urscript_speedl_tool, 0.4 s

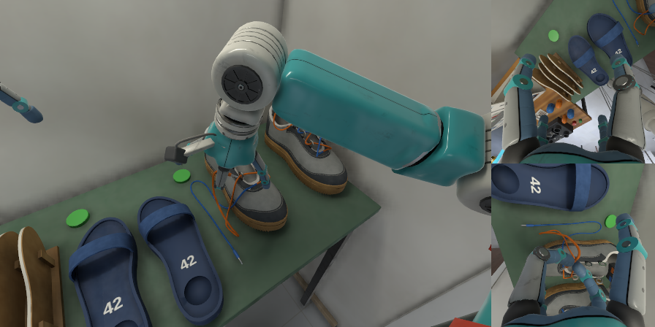R -40 305 286, -22 96 19, 18 -15 97, 1, tips 0 -7 111, 79 0 120, 0 8 111, -80 0 120. L -308 150 193, 0 100 0, 81 0 59, 126, tips 0 73 123, 73 0 123, 0 -73 123, -73 0 123. Base. Head -36 44. Camera 462, 0 70 71, 100 0 0

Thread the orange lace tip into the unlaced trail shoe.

speedl(in_tool([0.018, 0.046, 0.000, 0.04, 0.18, -0.94]), a=5) # right
rq_move(255) # right
set_thumb([0.000, 0.000, 0.000]) # right
set_index([0.000, 0.000, 0.000]) # right
set_middle([0.000, 0.000, 0.000]) # right
set_ring([0.000, 0.000, 0.000]) # right
speedl(in_tool([0.000, 0.000, 0.000, 0.00, 0.00, 0.00]), a=5) # left
rq_move(0) # left
set_thumb([0.000, 0.000, 0.000]) # left
set_index([0.000, 0.000, 0.000]) # left
set_middle([0.000, 0.000, 0.000]) # left
set_ring([0.000, 0.000, 0.000]) # left
set_base([0.000, 0.000, 0.000])
set_head([0.00, 0.00])
